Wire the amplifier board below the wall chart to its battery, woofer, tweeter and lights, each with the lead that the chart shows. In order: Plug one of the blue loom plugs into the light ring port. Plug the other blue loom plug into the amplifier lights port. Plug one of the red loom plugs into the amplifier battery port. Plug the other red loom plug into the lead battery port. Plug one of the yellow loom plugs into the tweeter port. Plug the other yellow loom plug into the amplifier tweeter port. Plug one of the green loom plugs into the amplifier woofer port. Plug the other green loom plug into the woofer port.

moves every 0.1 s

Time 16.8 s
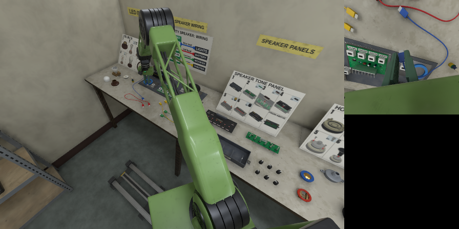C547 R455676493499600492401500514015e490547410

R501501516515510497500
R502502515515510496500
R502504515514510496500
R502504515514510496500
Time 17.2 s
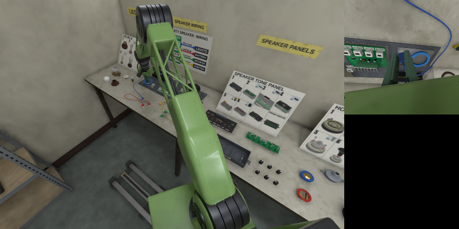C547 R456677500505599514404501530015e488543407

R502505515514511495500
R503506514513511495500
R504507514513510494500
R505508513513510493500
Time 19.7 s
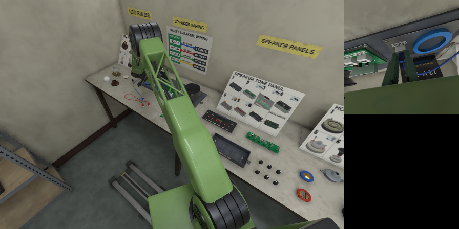C547 R464692517535581547420500560015e477560412

hold
R501507501
R501503500
R501499501
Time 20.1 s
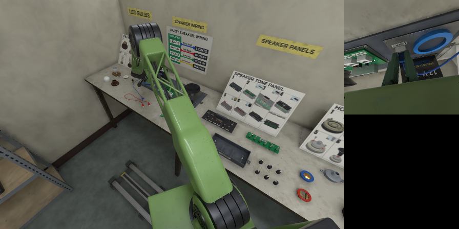C547 R464692517535581547420500560015e477560412

R501498501
hold
hold
R501498501500500500514
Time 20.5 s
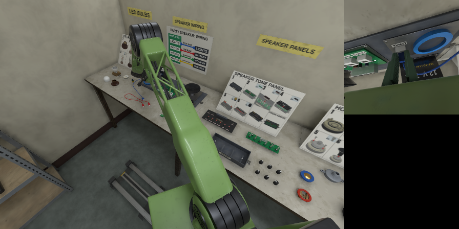C547 R464692517534582545420500560015e477559412

hold
hold
hold
R498496497
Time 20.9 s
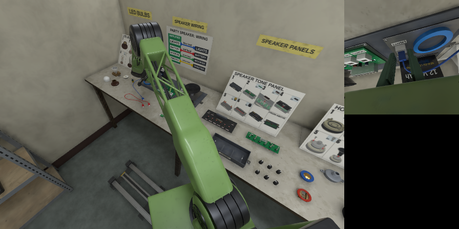C547 R464691517534582545420500560029e478559412

R496487493
R493480490498498501500
R491477488495495504500
R491480487491492506500
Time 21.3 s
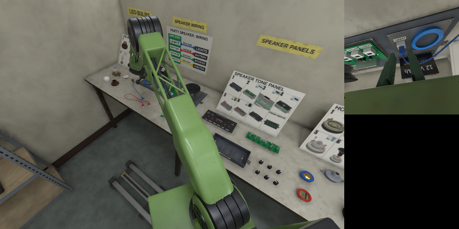C547 R461684513530585544418500557029e478552408

R492484488489490507500
R493488489487489507500
R494488489486488507500
R493489488486488507500
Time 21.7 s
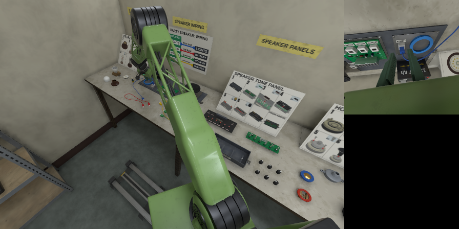C547 R458677507515594531410501543029e484544406

R492490487486488506500
R492490486486488505500
R493490486486489505500
R493492486485489504500
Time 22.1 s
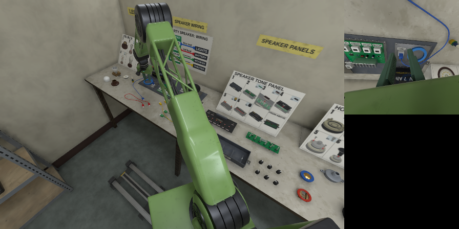C547 R455673502505599515404501528029e488542406

R492494485485488504500
R492496484485488503500
R493496483485489502500
R492498484485489501500
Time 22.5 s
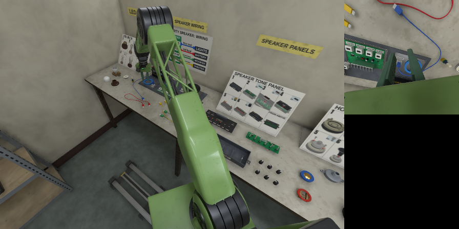C547 R452670495499600494401500511029e488546409

R492500484484488501500
R493503484484488500500
R494505484485489499500
R493506485485489498500
